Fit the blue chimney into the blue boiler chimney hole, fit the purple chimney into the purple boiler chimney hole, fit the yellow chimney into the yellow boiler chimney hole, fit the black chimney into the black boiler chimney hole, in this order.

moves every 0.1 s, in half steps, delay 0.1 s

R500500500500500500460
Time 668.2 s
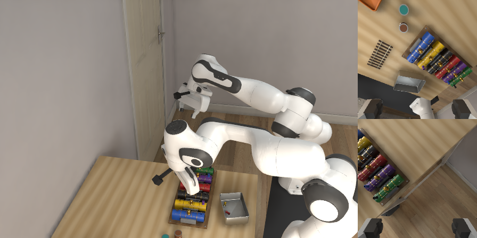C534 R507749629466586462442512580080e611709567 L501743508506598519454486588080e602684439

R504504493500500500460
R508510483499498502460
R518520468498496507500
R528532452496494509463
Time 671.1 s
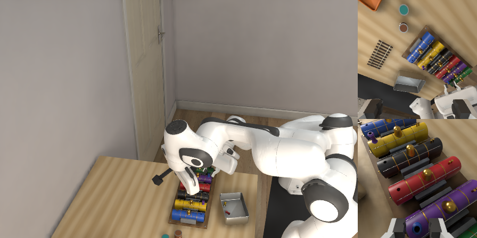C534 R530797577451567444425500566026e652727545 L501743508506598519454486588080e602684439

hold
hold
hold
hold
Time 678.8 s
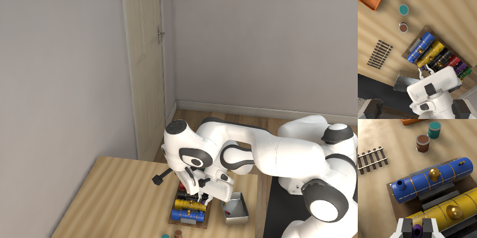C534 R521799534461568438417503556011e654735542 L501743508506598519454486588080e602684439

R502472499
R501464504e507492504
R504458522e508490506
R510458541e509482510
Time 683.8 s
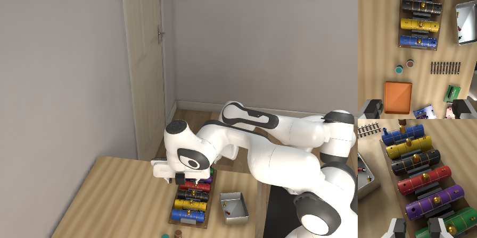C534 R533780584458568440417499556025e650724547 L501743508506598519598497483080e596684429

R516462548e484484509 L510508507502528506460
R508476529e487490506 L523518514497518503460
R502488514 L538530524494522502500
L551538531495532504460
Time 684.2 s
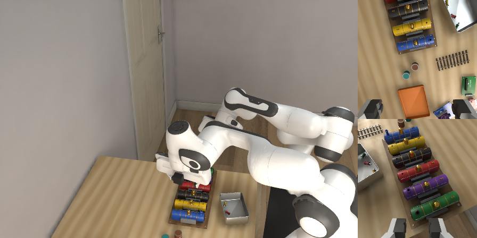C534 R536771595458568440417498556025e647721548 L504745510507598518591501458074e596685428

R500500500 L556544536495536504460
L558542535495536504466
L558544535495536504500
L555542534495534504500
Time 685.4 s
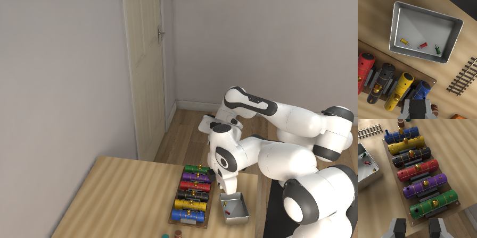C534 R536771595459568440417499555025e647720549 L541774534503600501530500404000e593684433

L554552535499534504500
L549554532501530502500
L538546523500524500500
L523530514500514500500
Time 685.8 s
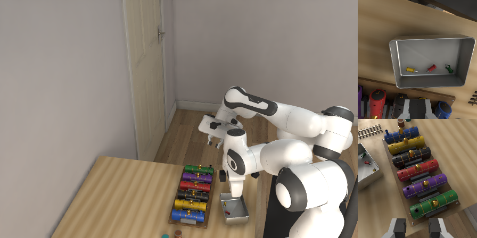C534 R536771595459568440417499556025e647720549 L553786541500600500503500400000e590683441

L510514507502506499500
L502504501
hold
hold
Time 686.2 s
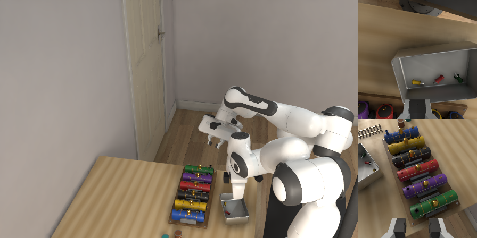C534 R536771595459568440417499556025e647720549 L556790544500600500496500400000e590683444

L489510499500498500500
L479522500500494500500
L466538499500490500500
L458544499500488500500
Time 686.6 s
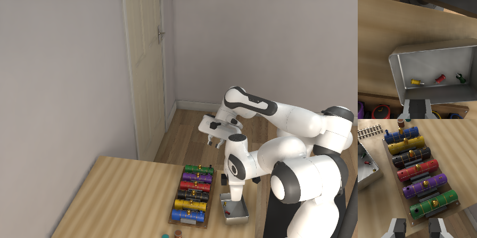C534 R536771595459568439417499556025e647720549 L553794544500600500499500400000e589683446

L462540498500490500500
L475528499501494502500
L487524499
L496526501
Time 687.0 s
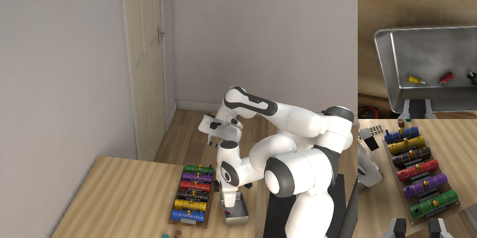C534 R536771595459568440417499556025e647720549 L546801543500600500506500400000e585683454

L500530500
L502530499
L500524500
L502514499500498500500
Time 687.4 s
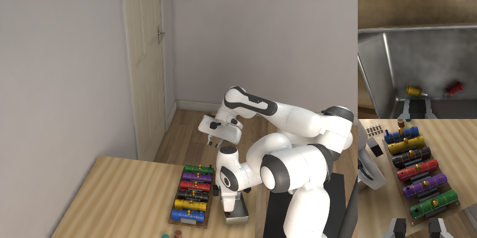C534 R536771595459568439417499556025e647720549 L546808543500600500506500400000e584684459

L502506499500488500500
L504502499500476500500
L506502498500468500500
L506502498500466500500
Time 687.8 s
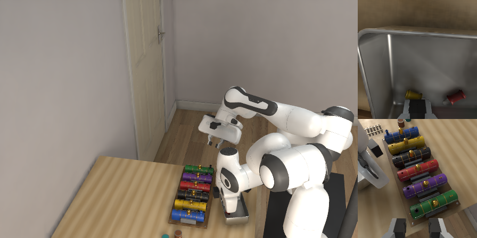C534 R536771595459568439417499555025e647720549 L546809543500600500519500402000e583684460

L504502499500466500500
L502502499500466500500
L502502501500466500500
L504502501500466500500
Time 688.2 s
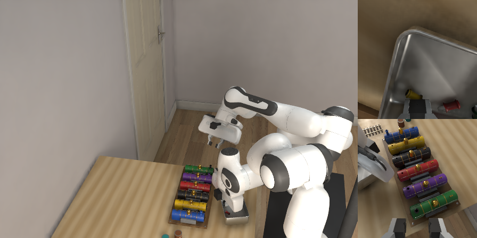C534 R536771595459568439417499555025e647720549 L547809543500600500544500410000e584684460

L504502501500464500500
L502502501500464500500
L501502502500466500500
L502502501500466500500
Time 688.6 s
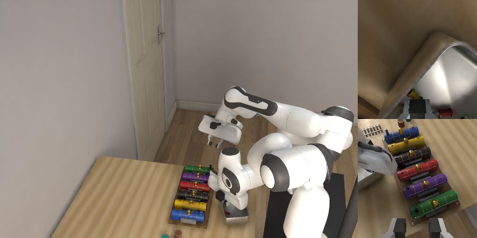C534 R536771595459568439417499555025e647720549 L548809543500600500570500428000e584684460

L503502503500466500500
L503502503500466500500
L501502502500468500500
L501502502500474500500
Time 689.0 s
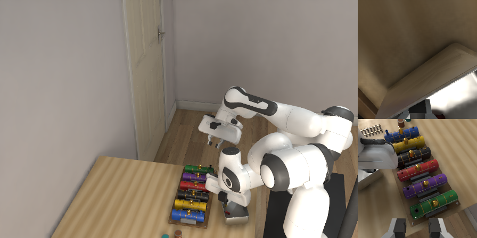C534 R536771595459568439417499555025e647720549 L548809544499600500586500449000e584684460

L501502502500484500500
hold
L500496500
L500486500
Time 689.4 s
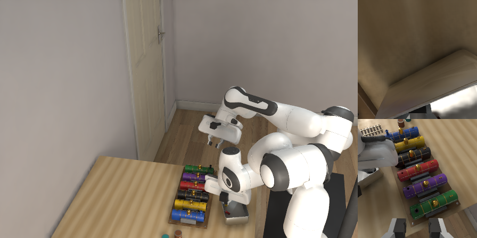C534 R536771595459568439417499555025e647720549 L548809544499600500590500456000e584684460

L500472500
L500462500
L500466500
L500476500499500498512
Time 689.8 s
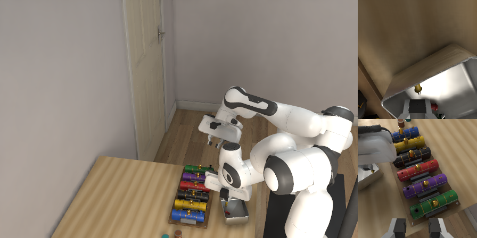C534 R536771595459568439417499555025e647720549 L548802544499600500590501455000e586683456

L505488495
L509496487500500500500
L513500486
L509500487500498500500
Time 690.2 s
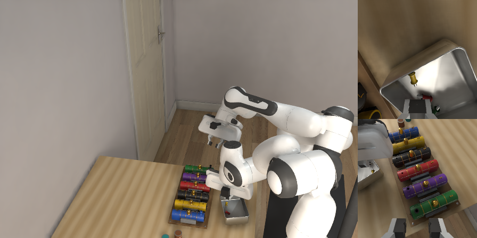C534 R536771595459568439417499555025e647720549 L550800542500600500590500455011e588683452

L506500492500486500500
L501500498500468500500
L500500500500446500500
L500500500500428500500e496500499
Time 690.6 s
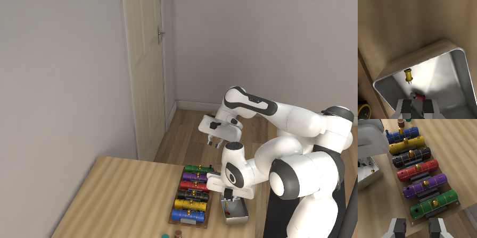C534 R536771595459568439417499555025e647720549 L551800541500600500596500473012e588683450

L500500500500418500500
L500500500500414500500
L500500500500416500500
L500500500500422500500
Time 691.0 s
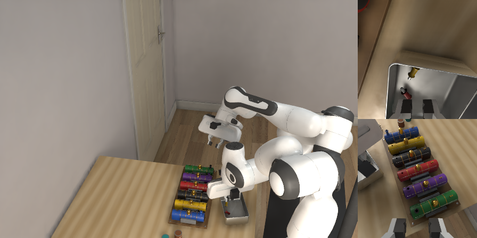C534 R536771595459568439417499555025e647720549 L551800541500600500590500544012e589683451

L500500500500440500500
L500500500500462500500
L500500500500482500500
hold
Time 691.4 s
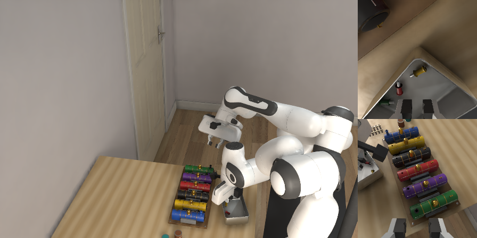C534 R536771595459568439417499555025e647720549 L551800541500600500570500571012e589683451

hold
hold
L497500503500492500488
L494500508500484500500
L493500510500480500500
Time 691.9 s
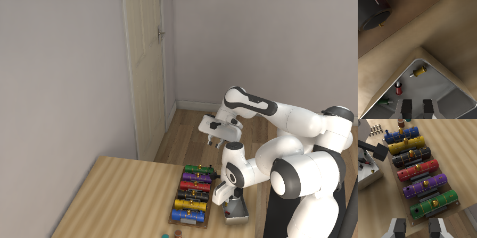C534 R536771595459568439417499555025e647720549 L550800541499600500567500574012e589683452

L492500509500478500500
L492502509502480499500
L492504509502482499500
L497512505500490500500
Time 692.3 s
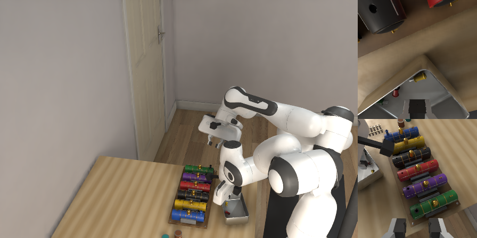C534 R536771595459568440417499556025e647720549 L549800543500600500555500583000e588683453

L500524500
L499534498
L498534501
L500526500
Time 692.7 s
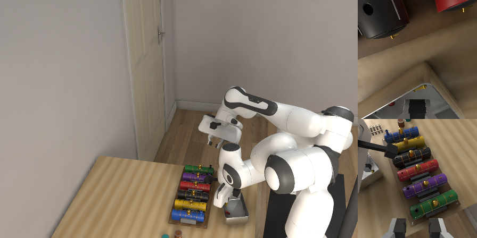C534 R536771595459568440417499556025e647720549 L548805544500600500552500586000e586684457

L502516499500498500500
L500506500500488500500
L500502500500476500500
L502502499500468500500
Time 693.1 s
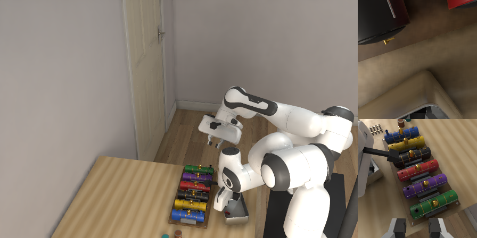C534 R536771595459568440417499556025e647720549 L548809544500600500548500588000e584684460

L502502499500466500500
L500502500500466500500
L500502500500466500500
L500502500500466500500
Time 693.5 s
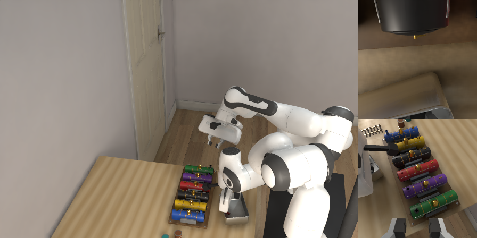C534 R536771595459568439417499555025e647720549 L548809544500600500521500598000e585684460

L500502500500466500500
L500502500500466500500
L500502500500464500500
L500502500500464500500
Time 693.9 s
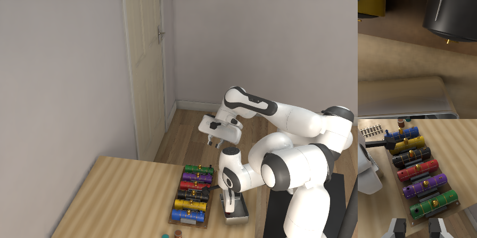C534 R536771595459568439417499555025e647720549 L548809544500600500497500600000e585684460

L500502500500466500500
L500502500500466500500
L500502500500466500500
L500502500501470498500
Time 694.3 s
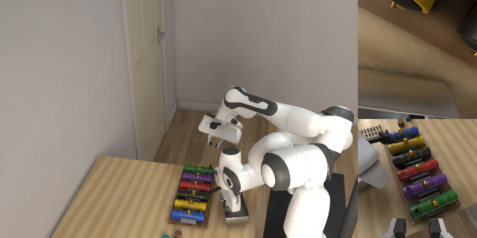C534 R536771595459568439417499555025e647720549 L548809544499600500469500595000e585684461

L500502500501474498500
L500502500500484500500
L500500500
L500494500
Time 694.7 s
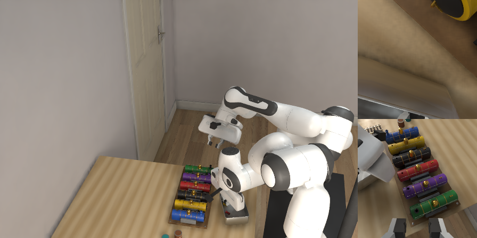C534 R536771595459568439417499555025e647720549 L548809544500600500451500587000e585684461

L500484500
L500470500
L500460500
L500462500
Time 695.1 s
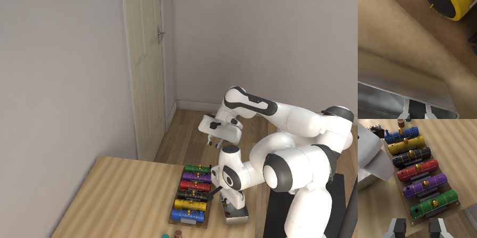C534 R536771595459568439417499555025e647720549 L548805544500600500451500587000e586684458

L502472499500500500512
L504486493
L509498487
L511502487
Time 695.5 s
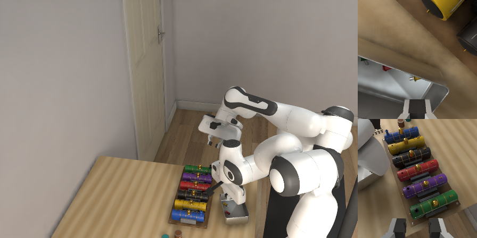C534 R536771595459568439417499555025e647720549 L549799543500600501451499587000e590683452

L511500487498502501500
L507498490498516501500
L503500497500532500500
L500500500500554500500
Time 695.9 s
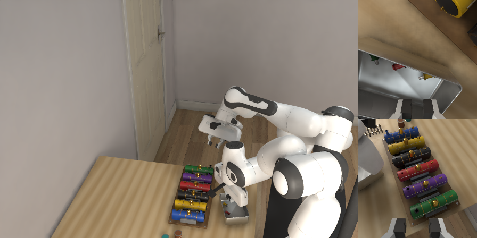C534 R536771595459568439417499555025e647720549 L551799540500600500459500591012e591683450

L500500500500574500500
L500500500500582500500
L498500501500584500500
L501500502500584500500
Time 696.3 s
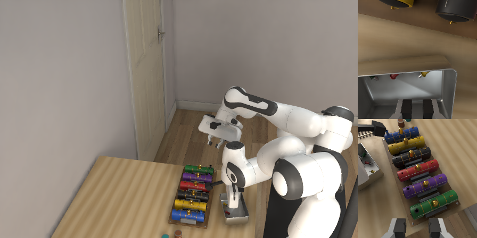C534 R536771595459568439417499555025e647720549 L551799540500600500508500600012e590683450

L500500500500578500500
L500500500498560501500
L500500500498538501500
L500500500500518500500
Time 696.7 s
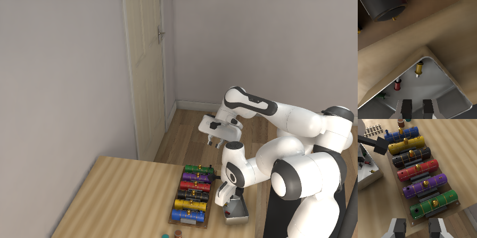C534 R536771595459568440417499556025e647720549 L551799540500600500562500579012e589683450

hold
L500500500
hold
L500502500500500500500
L500510500
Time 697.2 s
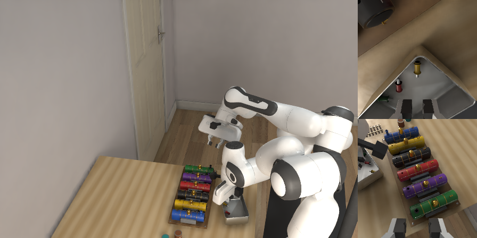C534 R536771595459568439417499555025e647720549 L551799540500600500568500573012e589683450

L501520502
L501530502500502500500
L500536500
L500536500
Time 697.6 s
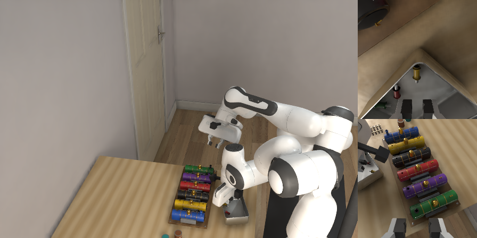C534 R536771595459568439417499556025e647720549 L551805541500600500569500572012e587683455

L500532500
L500524500
L499516498
L500508500
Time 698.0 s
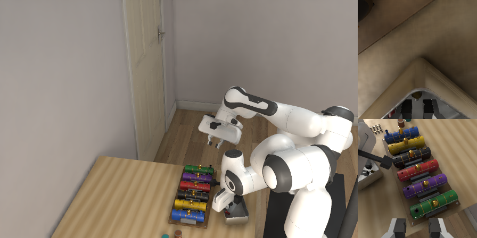C534 R536771595459568440417499556025e647720549 L551810541500600500569500572012e585684459

hold
hold
L500500500500500500488
hold
hold
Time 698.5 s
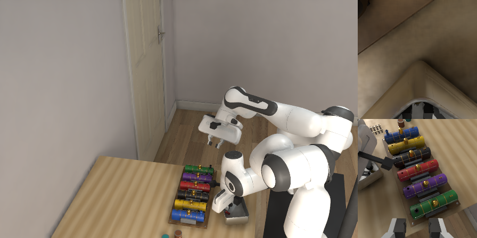C534 R536771595459568439417499556025e647720549 L551812541500600500569500572012e585684459

hold
hold
hold
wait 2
L502486499
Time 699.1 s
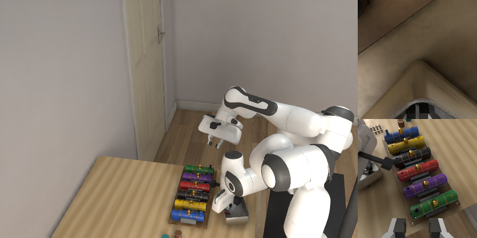C534 R536771595459568439417499555025e647720549 L551812541500600500569500572004e585684460

L500468500
L500444500
L498426501502500499500e517494441
L488426503510508499500
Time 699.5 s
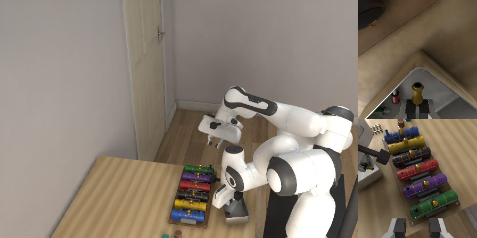C534 R536771596459568439417499555025e647720549 L551802541500600501569500572004e587683454

L477436509520516498500
L474444512525518499500
R500500500 L474446512527518501500
L472448512529520498500
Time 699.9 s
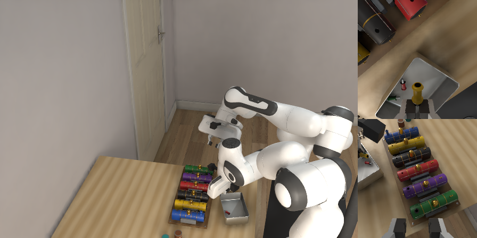C534 R536771595459568439417499555025e647720549 L546788543501599516577489563004e590683441

L472450510529520498500
L472450512529520500500
L472450512529520500500
L472454510527518499500
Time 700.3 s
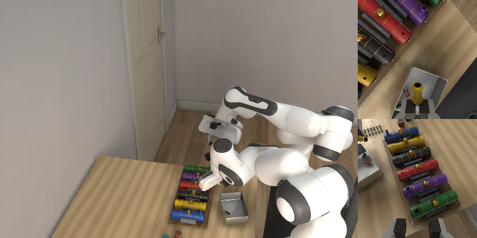C534 R536771596459568439417499555025e647720549 L539775545507591540587475542004e588684431

L474458510527518499500
L476462511527520501500
L476466511529520500500
L478472510529518498500
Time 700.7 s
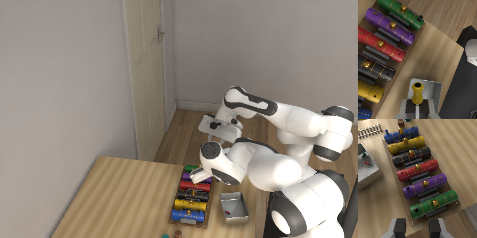C534 R536771596459568440417499556025e647720549 L535767547514582555592468524004e584685426

L477476509527518499500
L477476509527520499500e454514478
L477478509529520498500e450516479
L477482509529520498500
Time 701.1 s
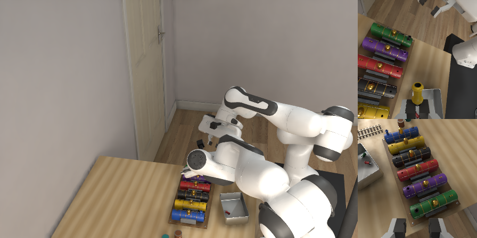C534 R536771595459568440417499556025e647720549 L529761550526567570593464499004e573689420

R499498498 L479482508529520500500
R493490491500502500500 L479482508529520500500
R488476479500504500500 L479484506529520498500
R479458464498506501500e519514493 L479482508529520498500
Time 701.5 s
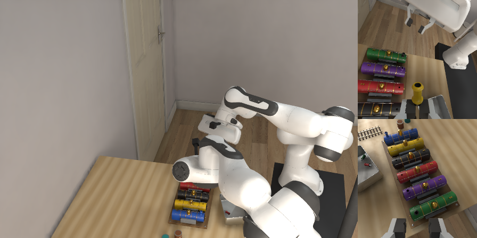C534 R535769594458568440417499556025e648720549 L525758551537552577592466479004e565692418

R469442451498510501500e520518490 L479482506529520498500
R464432440498510501500e523518491 L478482504527520499500
R461428436499512502500e519516493 L479484506527520499500
R459426437499512502500e512514492 L477484507529520500500
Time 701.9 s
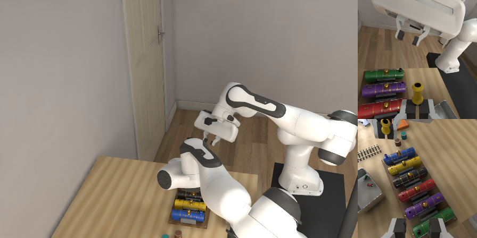C534 R528756582453567442422500563025e652724547 L520754553550534579586473457004e553697416

R461426436498512501500e505512495 L479484506529520500500
R461426436498512501500e498510494 L479484506529520498500
R461428436499510502500e493508496 L479482506529520498500
R457448437499510502500e486508496 L477482507527520499500
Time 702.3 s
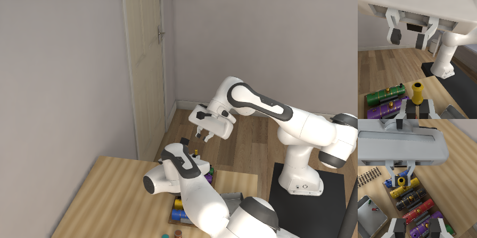C534 R518737566447567447429500571025e653727545 L515750555565514575576487437004e538709416

R456470442499508502500e482508495 L479484506527518499500
R463496458499504502500e484508494 L483486505527518499500
R476512476e488508495 L484488502522516498500
R489512491 L490494503
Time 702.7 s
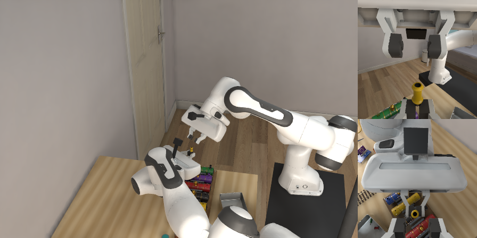C534 R511734557445566449432500573025e650728544 L511747555574501567567499426004e530717418

L498498501504502499500
L500498500
hold
R500502500
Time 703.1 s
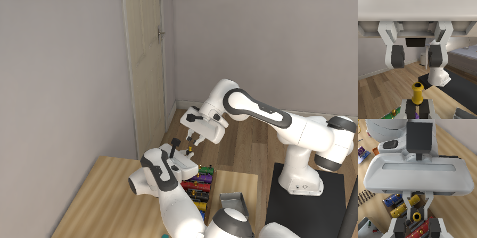C534 R510735556445566449432500573025e649729544 L510746556576498565565501424004e527720419

R497506497
R492512494
R489520491
R489526491
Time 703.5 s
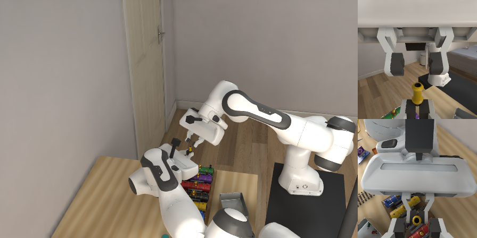C534 R509737555445566449432500573025e649729544 L510746556576498566566501424004e527720419

R493522491
R497516497500500500474
R499510498
R500506500
